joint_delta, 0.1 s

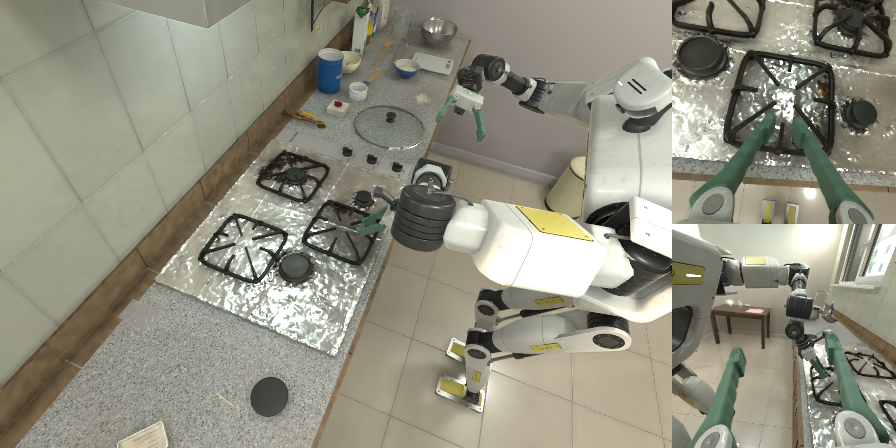R joints 63 52 -27 116 -52 42 -132, 453 -130 337, -15 99 -7, 96 16 24, 124. L joints 120 20 -115 112 -68 -41 1, 610 151 72, 60 2 -80, 3 -100 0, 26. Torso joints 490. Camera 411 907 991, 24 -60 -76, -90 -44 7

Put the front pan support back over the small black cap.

L482498494486516485485500
